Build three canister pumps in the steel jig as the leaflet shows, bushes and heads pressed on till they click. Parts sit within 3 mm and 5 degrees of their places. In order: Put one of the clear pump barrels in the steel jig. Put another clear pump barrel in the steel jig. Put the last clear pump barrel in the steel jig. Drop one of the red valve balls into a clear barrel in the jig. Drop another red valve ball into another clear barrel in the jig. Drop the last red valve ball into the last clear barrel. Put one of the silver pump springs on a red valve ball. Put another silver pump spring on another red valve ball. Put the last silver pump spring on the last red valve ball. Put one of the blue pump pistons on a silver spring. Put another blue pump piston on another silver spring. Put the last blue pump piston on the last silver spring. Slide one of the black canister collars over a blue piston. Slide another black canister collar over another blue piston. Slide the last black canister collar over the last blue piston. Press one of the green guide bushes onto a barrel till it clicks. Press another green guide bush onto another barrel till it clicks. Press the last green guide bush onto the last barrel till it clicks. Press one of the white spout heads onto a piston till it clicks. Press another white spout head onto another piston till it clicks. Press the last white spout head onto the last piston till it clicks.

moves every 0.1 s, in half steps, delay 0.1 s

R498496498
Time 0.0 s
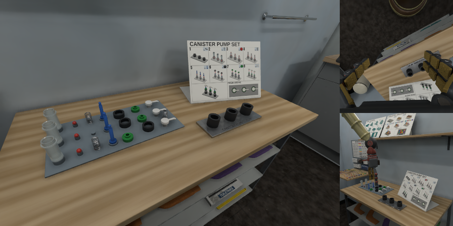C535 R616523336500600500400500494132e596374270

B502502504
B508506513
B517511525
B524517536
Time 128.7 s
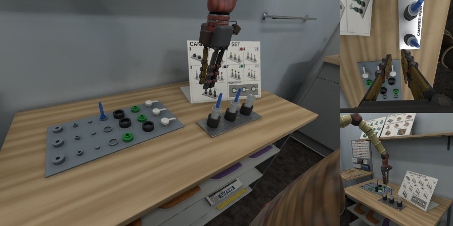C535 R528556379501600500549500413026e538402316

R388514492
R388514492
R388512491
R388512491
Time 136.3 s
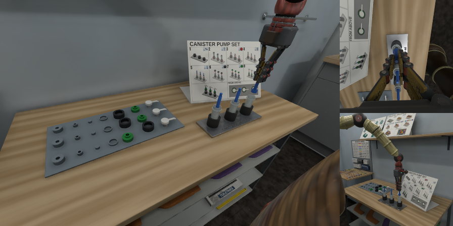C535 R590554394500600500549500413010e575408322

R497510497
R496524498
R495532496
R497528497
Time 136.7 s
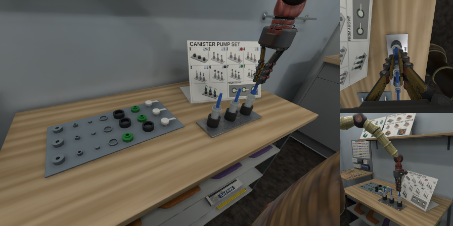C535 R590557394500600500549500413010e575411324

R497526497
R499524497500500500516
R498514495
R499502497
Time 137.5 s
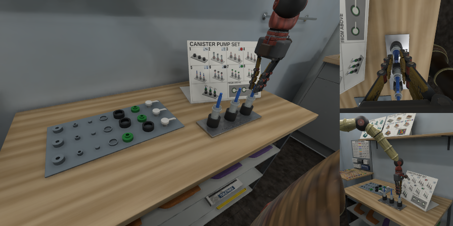C535 R590564394500600500549500413026e575415325

hold
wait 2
R499482497
R497464497
R495434496502502501500
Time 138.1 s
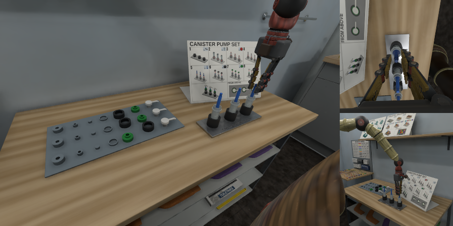C535 R590562394500600500549500413026e575413324

R488416493500506500500
R466418487500510500500
R442440479500510500533
R418474473500510500500
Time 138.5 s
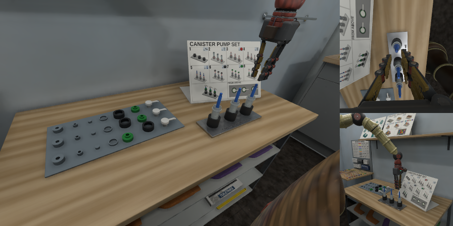C535 R585547392500600501545501411026e571401318

R400500469500512500500
R393518466498512499500
R394518467500510500500
R397518466499510502500
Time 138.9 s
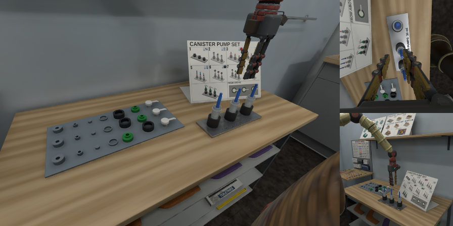C535 R565548386501600500537500407044e559399316

R395518465499512502500
R394518467499512502500
R394518467501510503500
R395520465501510503500
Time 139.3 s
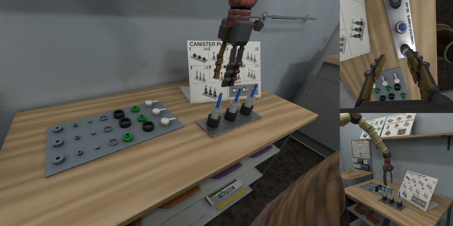C535 R543552379501600500529500404059e547399315

R397518466499512502500
R397520466499512502500
R396520468500510500500
R397520466500510500500
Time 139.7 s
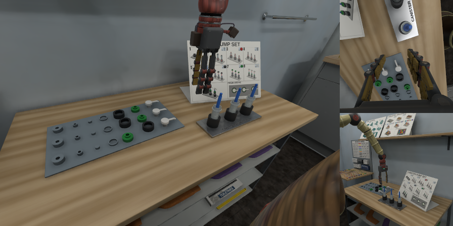C535 R521557372501600500521500402059e534401313

R396518468501512503500
R397520466501512503500
R401526468499510502500
R408540471499510502500
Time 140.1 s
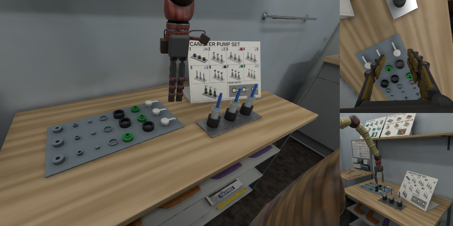C535 R499562365501600501513500401059e520405311

R419558476500512504500
R442576483500512504500
R467582490499512502500
R489566495501510503500
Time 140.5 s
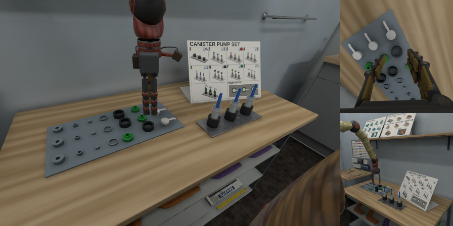C535 R483578360501600500504500400059e510418314

R499542497501510503500
R504516500
hold
R503496499
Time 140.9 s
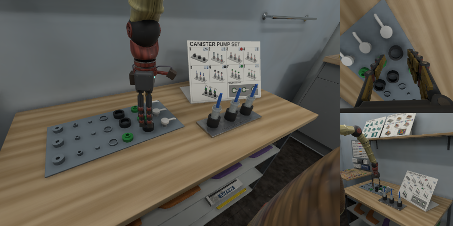C535 R483584360500600500499500400059e509422315

hold
hold
hold
R504498500
R506498501
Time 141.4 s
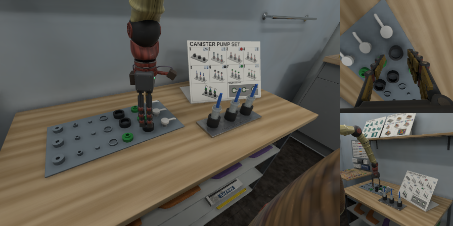C535 R482584360500600500499500400059e509422316

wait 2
R503496499
hold
R503500499
R503506499
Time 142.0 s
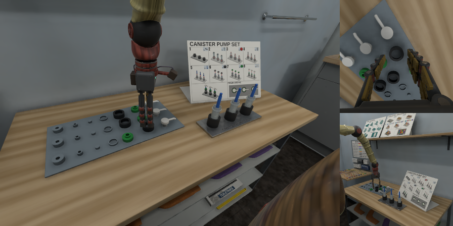C535 R483584361500600500499500400059e509423316

R503518499
R504530500
R504532500
R502524501
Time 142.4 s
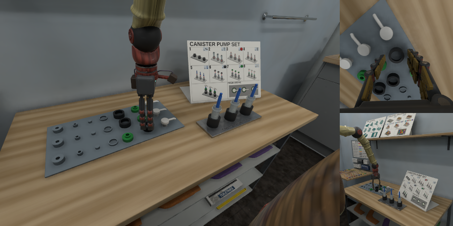C535 R483589361500600500499500400059e508428318

R501514498
hold
hold
hold
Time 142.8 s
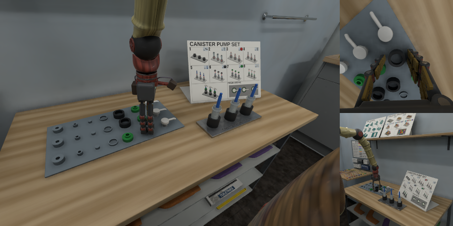C535 R483593361500600500499500400059e508429318

R503496499500502500482
hold
hold
hold
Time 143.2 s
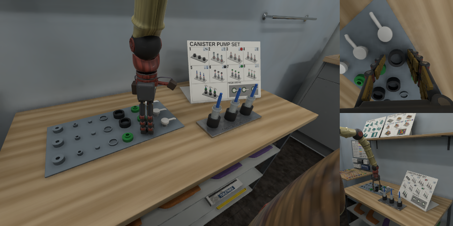C535 R483592361500600500498500400059e508429318

hold
hold
hold
hold
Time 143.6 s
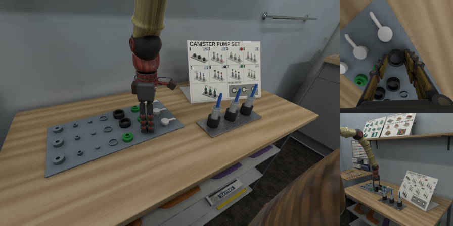C535 R483592361500600500499500400043e508429318

R503490499
R504476500
R515456500500496500500
R536434503500492500500
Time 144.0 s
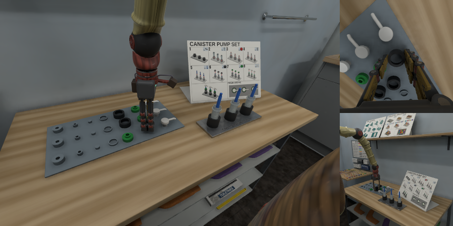C535 R484588361500600500500500400043e509426317

R559422506500488500500
R579422508500486500500
R590426509500486500500
R592428510500486500500
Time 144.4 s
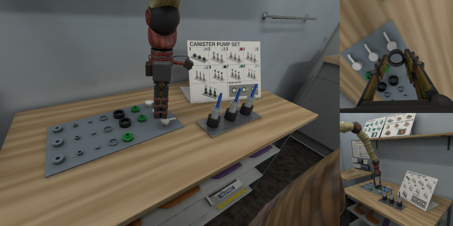C535 R499573363499600501509501400043e521412315

R591428511498486499500
R591428511499486497500
R591428511499486497500
R592428510499486497500
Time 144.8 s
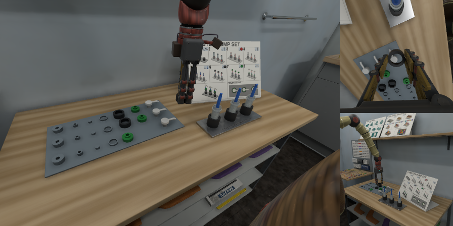C535 R517558365499600500519500402043e534400311

R594428510501486498500
R594430509500486500500
R592440510498484499500
R585464511499484497500
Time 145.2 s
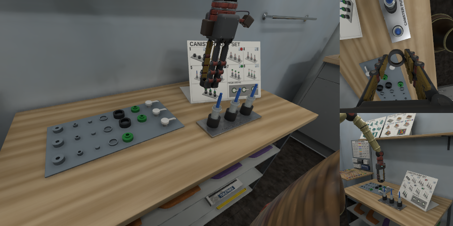C535 R536545368499600500530501404043e546390305

R568504510499486497500
R546550505499486497500
R525578502501486498500
R511584500501486498500
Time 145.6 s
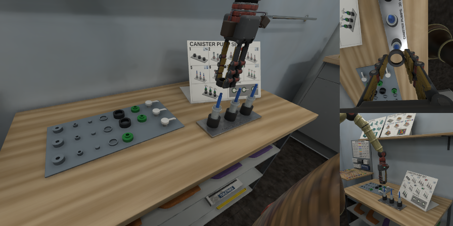C535 R547552370500600500539500408043e551396311

R503570499501486498500
R499552497502484501500
R499530497502488501500
R500512496
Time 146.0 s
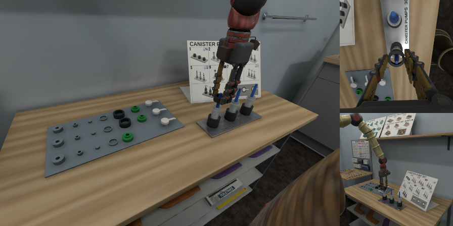C535 R547565370500600500548500412043e551404317

hold
hold
hold
R500496500
R500498500
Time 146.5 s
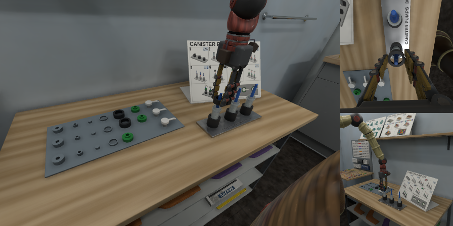C535 R547565370500600500549500413043e551404317

R501508498499500502500
R501520498498500504500
R501524498498498505500
R500522500498500505500
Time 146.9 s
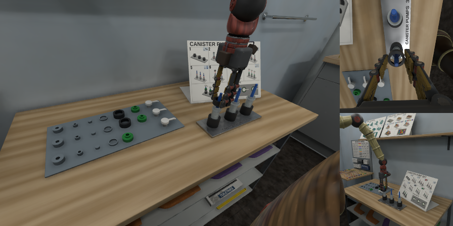C535 R547568370498600499549500413043e552408319

R501518498
R498512495500500500500
R497508497503500497500
R497508497
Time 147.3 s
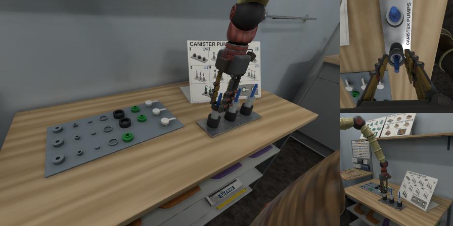C535 R547573370497600499549500413043e552410321

R499510497502500496500
R500510500502500495515
R501506498
R501500498
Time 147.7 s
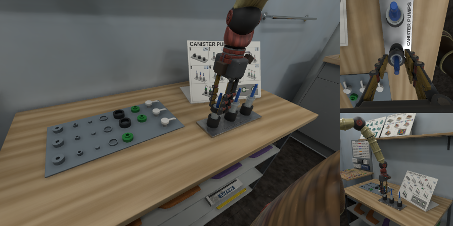C535 R547575370500600500549500413043e550412322

hold
hold
hold
hold
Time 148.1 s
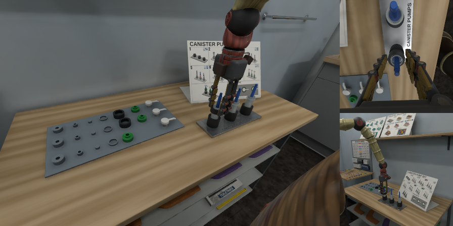C535 R547575370500600500549500413056e550412321

hold
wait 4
R498498495
hold
R499496497
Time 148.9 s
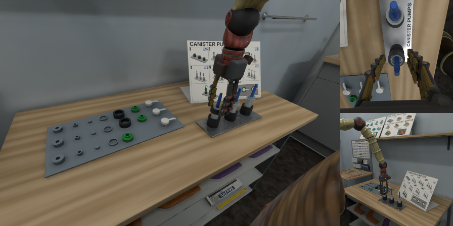C535 R547575369500600500549500413059e550412321

hold
hold
R501482498
R497468497
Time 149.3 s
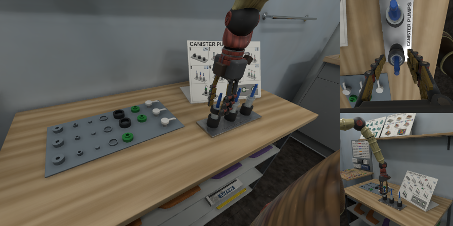C535 R547575370500600500549500413059e550411321

R486454496502504501500
R468456493500510500500
R436476496500514500500
R411502494500514500500
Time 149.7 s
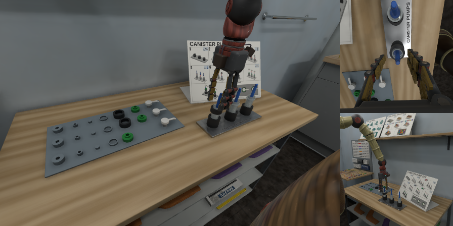C535 R542567369500600501545501411059e546406317

R394520493500512500500
R389520495500512500500
R389520493500514500500
R390520491499514502500
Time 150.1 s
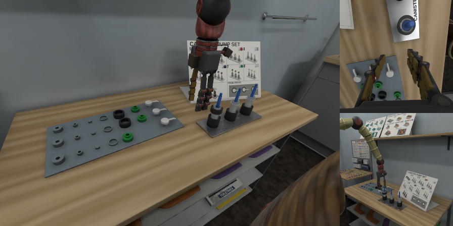C535 R517572368501600500534500406059e532410318

R390520491501512503500
R392520492501512503500
R392520492501512503500
R391522494501514503500
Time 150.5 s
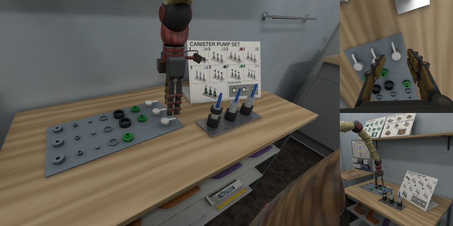C535 R497576366501600500527500404059e517416317

R391522494499514502500
R391520494499512502500
R396518494501512503500
R407516494501514503500
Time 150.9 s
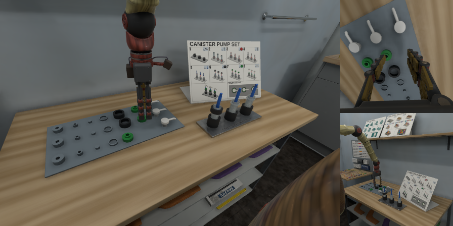C535 R474581365501600500517500402059e503425315

R430512496501514503500
R456506496501512503500
R483500499
Re489510510
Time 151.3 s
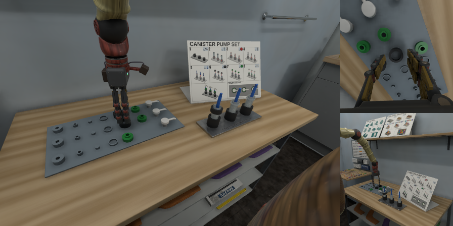C535 R460584364501600500508500400059e497429314

hold
hold
R501504498
R503514499
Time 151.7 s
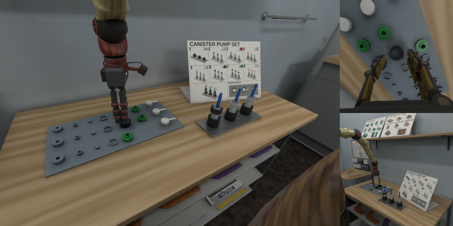C535 R460584364500600501508501400059e497429314

R503526499
R504532502
R503530499
R503520497
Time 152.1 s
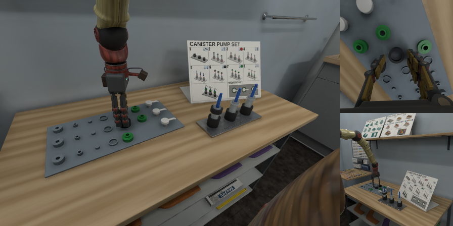C535 R460591364500600500508500400059e496435316

R503506499
hold
hold
R501496498500500500482
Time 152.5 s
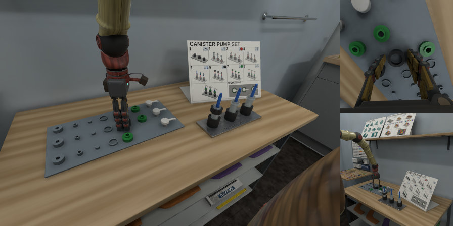C535 R460593364500600500508500400059e496436316

hold
hold
hold
hold
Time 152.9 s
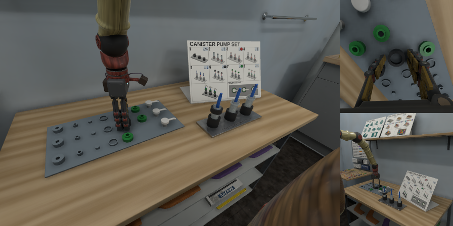C535 R460593364500600500508500400053e496436316

hold
hold
hold
R503494499
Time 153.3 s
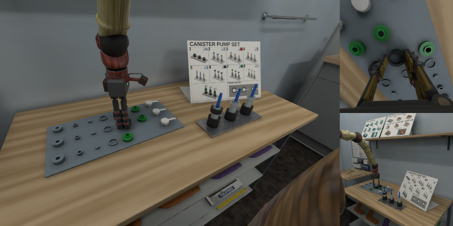C535 R460593364500600500508500400043e496436316

R503480499
R507462499
R525438502500498500500
R549422504500496500500
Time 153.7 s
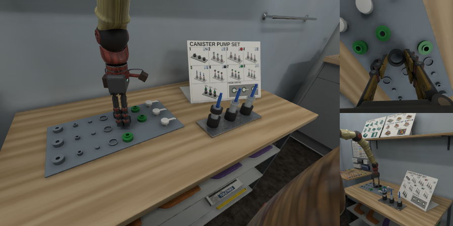C535 R462586365500600501509501400043e498430315

R577424509500494500500
R599440513498492499500
R610452513498490499500
R608452517500490500500
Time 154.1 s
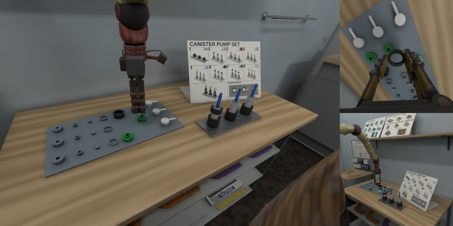C535 R480573367500600501514501401043e510416315

R607452514500492500500
R607452514499492497500
R610454513499490497500
R609452515501490498500
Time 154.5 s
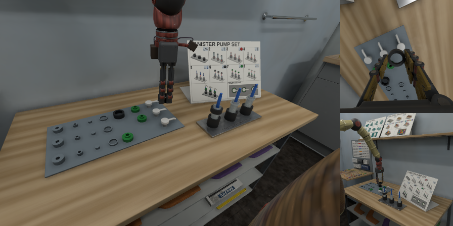C535 R502563371500600500521501402043e525407315

R609452515500490500500
R609452515499490497500
R611454516499490497500
R609454515501492498500
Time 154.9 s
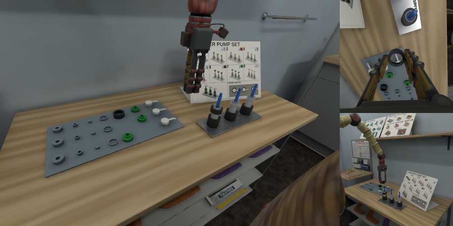C535 R528553375499600500529500404043e539399314

R608452517501492498500
R607452514499490497500
R607452514498490499500
R607456514500490500500
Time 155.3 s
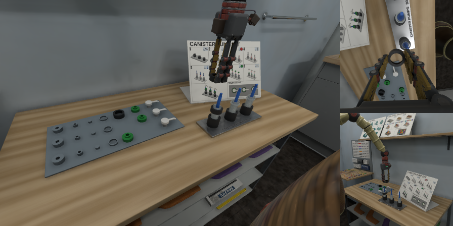C535 R547545378499600500534500406043e552394311

R605474515501490498500
R595500513499492497500
R570542509499492497500
R542576508501490498500
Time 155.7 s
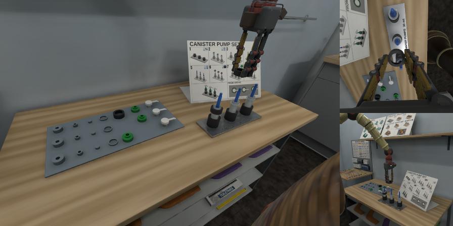C535 R566545381499600500540500409043e562395313

R517590501501490498500
R503582499501490498500
R497562497503490499500
R497542497503492499500
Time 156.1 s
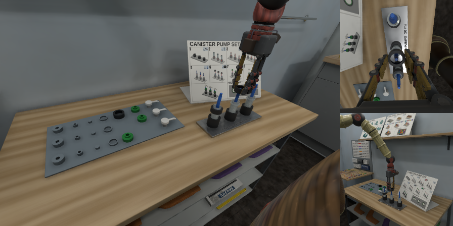C535 R569562382499600500547500412043e564407321

R498520495
hold
hold
hold
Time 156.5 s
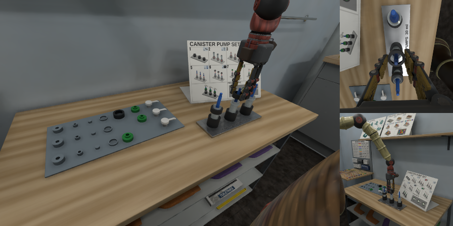C535 R569565382500600500549500413043e564409322

hold
hold
hold
R496496498
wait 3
R499508497499498502500
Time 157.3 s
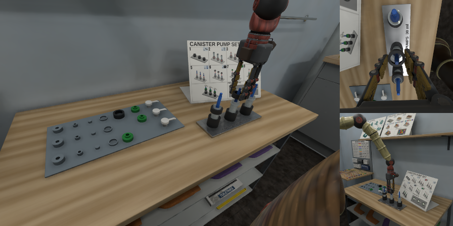C535 R569565382500600500549500413043e564409322

R497520497498498504500
R499526497498500505500
R499522497498500505500
R498516495499500502500
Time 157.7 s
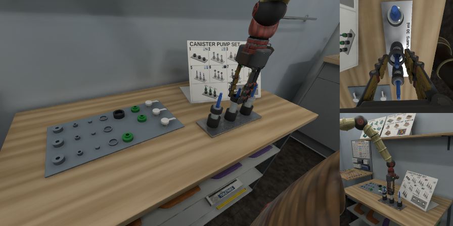C535 R568571382496600498549500413043e565413325

R497510497
R495508496
R497510497503500497500
R499510497504500495500
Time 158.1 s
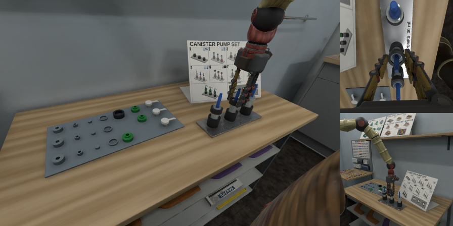C535 R568574382498600499549501413043e565415325

R501510498502500495516
R500504500502500496500
hold
R499496497
